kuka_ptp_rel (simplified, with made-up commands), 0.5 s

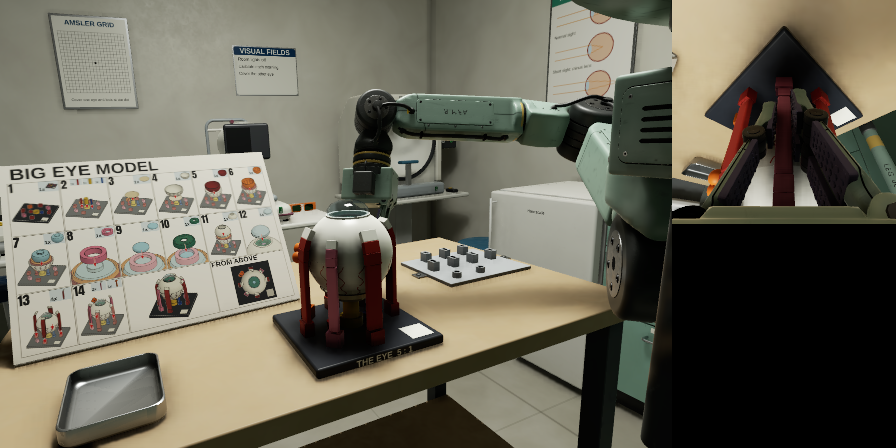R joints 39 110 -77 110 -48 88 110, 567 202 90, -28 20 -94, -58 -82 0, 13. Torso joints 580. Base. Camera -59 412 282, 95 -25 -20, -26 -96 -4

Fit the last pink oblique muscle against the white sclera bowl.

PTP_REL {A1 -0.22, A2 0.23, A3 -0.86, A4 1.24, A5 -1.28, A6 -0.90, A7 0.56}
GRIP(8.2)
